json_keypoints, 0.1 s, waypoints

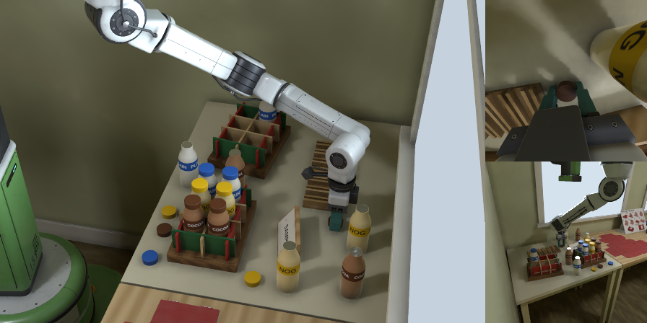R 856 -89 814, -1 0 -100, -21 -98 0, 39. Base. Camera 627 -1355 2029, -1 78 -63, 100 1 0
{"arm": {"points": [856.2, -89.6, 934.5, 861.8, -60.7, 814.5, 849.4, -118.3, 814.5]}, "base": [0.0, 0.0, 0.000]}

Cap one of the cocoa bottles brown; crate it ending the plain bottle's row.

{"arm": {"points": [855.4, -89.1, 949.5, 860.7, -65.5, 829.5, 850.3, -113.3, 829.6]}, "base": [-0.4, 0.1, 0.000]}
